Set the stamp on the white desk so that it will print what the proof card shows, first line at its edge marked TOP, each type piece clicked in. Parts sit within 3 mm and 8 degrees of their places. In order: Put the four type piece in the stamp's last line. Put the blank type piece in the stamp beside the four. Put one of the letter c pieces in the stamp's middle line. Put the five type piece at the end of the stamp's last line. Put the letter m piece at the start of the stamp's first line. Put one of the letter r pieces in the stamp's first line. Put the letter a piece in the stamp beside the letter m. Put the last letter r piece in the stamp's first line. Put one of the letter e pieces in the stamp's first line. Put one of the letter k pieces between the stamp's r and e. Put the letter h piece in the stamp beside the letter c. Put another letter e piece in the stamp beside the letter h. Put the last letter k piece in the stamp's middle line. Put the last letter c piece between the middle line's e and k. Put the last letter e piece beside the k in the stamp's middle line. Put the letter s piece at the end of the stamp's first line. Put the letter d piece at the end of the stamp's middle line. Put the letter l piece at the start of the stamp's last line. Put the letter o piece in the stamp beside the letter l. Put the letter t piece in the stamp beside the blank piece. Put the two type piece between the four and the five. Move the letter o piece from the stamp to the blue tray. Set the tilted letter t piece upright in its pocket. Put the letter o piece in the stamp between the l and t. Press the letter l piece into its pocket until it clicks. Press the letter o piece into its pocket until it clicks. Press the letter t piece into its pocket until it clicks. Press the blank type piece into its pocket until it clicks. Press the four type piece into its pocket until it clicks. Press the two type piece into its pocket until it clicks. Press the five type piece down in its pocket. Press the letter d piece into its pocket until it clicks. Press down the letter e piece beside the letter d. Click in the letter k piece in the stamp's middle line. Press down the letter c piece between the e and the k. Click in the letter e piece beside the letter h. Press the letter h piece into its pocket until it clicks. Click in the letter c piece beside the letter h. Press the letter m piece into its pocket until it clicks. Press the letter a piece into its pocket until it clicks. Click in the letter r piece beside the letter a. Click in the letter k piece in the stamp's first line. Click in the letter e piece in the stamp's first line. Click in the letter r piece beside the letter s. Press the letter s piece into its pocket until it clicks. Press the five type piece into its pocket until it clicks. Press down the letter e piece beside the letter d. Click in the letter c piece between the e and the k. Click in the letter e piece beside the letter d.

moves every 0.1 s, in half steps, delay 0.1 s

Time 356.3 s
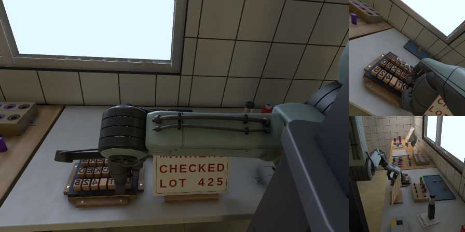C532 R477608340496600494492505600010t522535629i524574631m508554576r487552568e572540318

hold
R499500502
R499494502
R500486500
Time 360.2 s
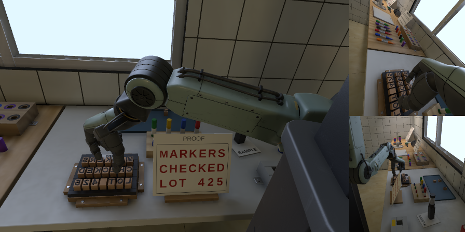C532 R468596345502600495420504560030t520523649i520591650m508552589r487548580e578539316

R484500510500456500500t500510500i501489500
R484500510499454502500t500510500i501494500
R482500508500454503500t500504500i501494500
R482500508502452501500t500503500i500495500
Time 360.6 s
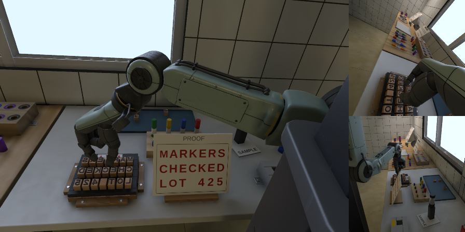C532 R463596347502600497403503525009t520537649i521577650m508552589r487548580e573540316

R481500510502450501500t501511497i502487497m500500499r500500499
R479500511500448500500t500501500i500498500m500500501r499500500
R479502511500444500500t500499500r500499500
R477502511502440501500i499505501r500500501
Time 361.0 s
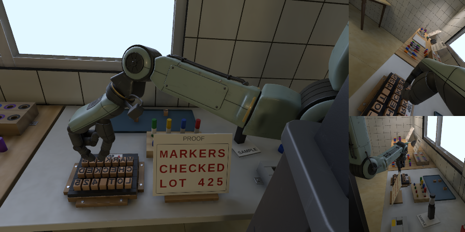C532 R459596349503600498401502487000t520544648i522567649m508552589r486548579e563540320

R475502513502438501500
R475500513500436500500
R475502513500434500500
R474502514499432502500r500500499
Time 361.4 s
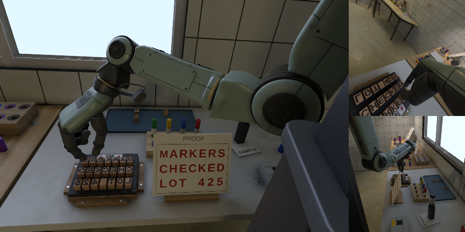C532 R454596352502600500418502443003t520541648i521572650m508552590r486548580e548537329

R474502514499432502500
R475502513500438500500
R478504510500446500500
R485502508499458502500
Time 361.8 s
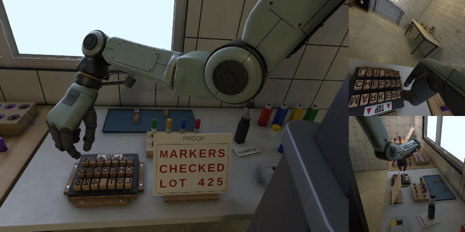C532 R449597355501600500451501413003t520541648i521572650m508552590r486548580e530530341

R490502505500470500500
R495502503500484500500
R499502502500494500500
hold
